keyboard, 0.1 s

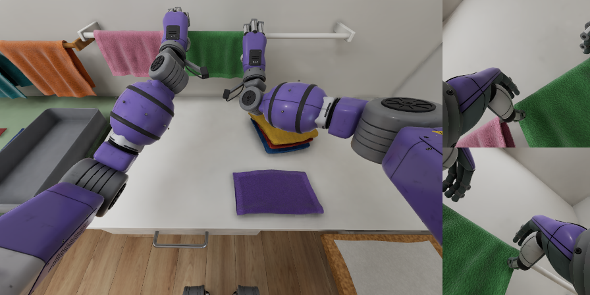R 81 190 590, 0 7 100, 0 -100 7, 37, tips 15 21 124, 21 73 126, 4 73 126, -13 74 122. L -109 175 591, -1 41 91, 0 91 -41, 38, tips 15 -20 124, 21 -73 126, 4 -73 126, -13 -74 122. Base. Head 0 52. Camera 1288, 0 78 62, 100 0 0

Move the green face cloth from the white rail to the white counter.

R> w2 L> w2
